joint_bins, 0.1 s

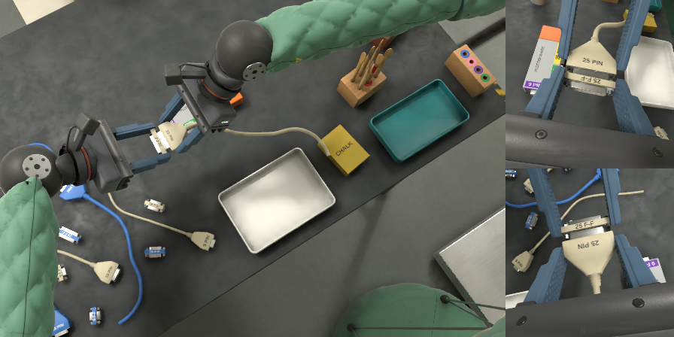R joints 96 17 -90 91 -75 49 -13, 790 254 158, 7 69 -72, 100 -10 0, 54. L joints 100 61 -99 94 150 -68 103, 794 295 155, -9 -85 -53, -99 11 0, 53. Torso joints 488. Camera 477 312 915, 23 -17 -96, -58 -81 0

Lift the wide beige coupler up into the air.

128 128 128 128 128 128 129 102 128 128 128 128 128 128 128 100 128
